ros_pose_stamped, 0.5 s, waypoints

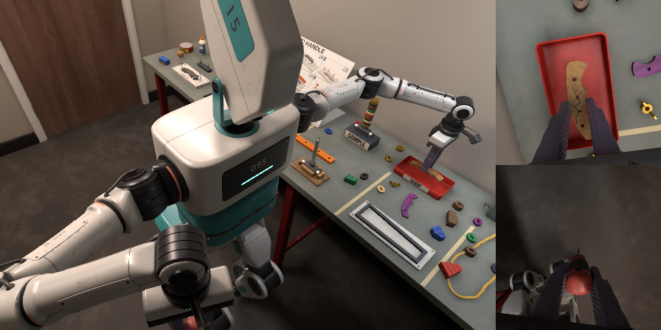R 315 -299 250, 0 0 -100, -42 -91 0, 33. L 330 705 62, -1 0 -100, -5 -100 0, 25. Base. Camera 527 -398 889, -52 50 -70, 66 75 5
right_pose: {position: {x: 0.3145, y: -0.2994, z: 0.2495}, orientation: {x: 0.976, y: -0.217, z: 0.002, w: 0.001}}
right_gripper: {position: 0.0327}
left_pose: {position: {x: 0.3298, y: 0.7053, z: 0.0617}, orientation: {x: -1.000, y: 0.023, z: 0.004, w: 0.001}}
left_gripper: {position: 0.0247}
base: {forward: 0.0000, left: 0.0000, turn_left: 0.000}

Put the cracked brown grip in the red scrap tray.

right_pose: {position: {x: 0.3145, y: -0.2994, z: 0.2498}, orientation: {x: 0.975, y: -0.221, z: 0.001, w: 0.002}}
right_gripper: {position: 0.0000}
left_pose: {position: {x: 0.3312, y: 0.7060, z: 0.0223}, orientation: {x: -1.000, y: 0.023, z: 0.003, w: 0.001}}
left_gripper: {position: 0.0191}
base: {forward: -0.0001, left: 0.0000, turn_left: 0.000}
